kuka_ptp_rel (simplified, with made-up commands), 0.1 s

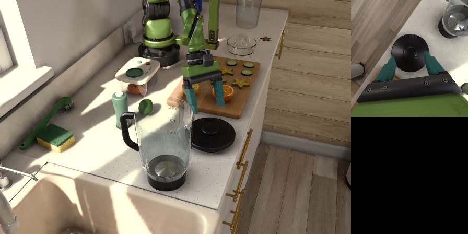R joints -36 28 1 101 0 29 157, 409 327 105, 31 31 -90, 73 -68 1, 75. Camera 1209 553 689, -74 -30 -60, -36 93 -2

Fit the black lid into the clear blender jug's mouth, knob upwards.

PTP_REL {A1 0.64, A2 0.93, A3 0.73, A4 0.47, A5 1.29, A6 -2.56, A7 -0.17}
